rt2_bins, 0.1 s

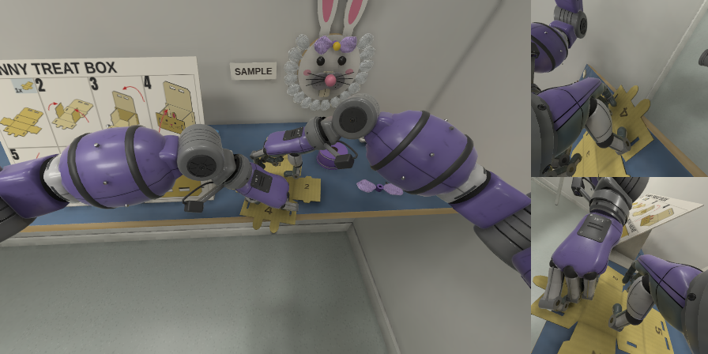R 509 -12 38, 7 17 -98, 23 96 18, 29, tips 16 17 107, 16 78 107, 6 44 74, -10 40 66. L 440 -5 0, 34 -8 -94, 24 97 0, 29, tips 16 -16 107, 16 -77 107, 6 -44 74, -10 -40 66. Base. Head 1 49. Camera 179 2 397, 66 1 -75, 2 -100 0

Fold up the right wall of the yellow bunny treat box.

0 129 129 123 128 128 128 179 128 128 128 128 128 128 128 128 128 128 128 128 128 128 128 128 128 128 167 128 128 128 128 128 128 128 128 128 128 128 128 128 128 128 128 128
